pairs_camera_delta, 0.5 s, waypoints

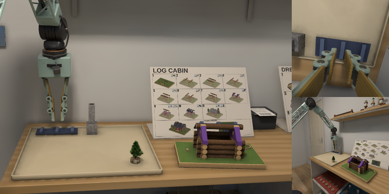R -348 69 1483, -3 94 33, -99 2 -15, 21. Base. Camera 1355, 3 -97 -25

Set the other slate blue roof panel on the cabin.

position x=-6 y=+41 z=+15 rotation rx=+0.1 ry=-0.5 rz=+0.7 | base forward=+0 left=+0 turn_left=+0.0
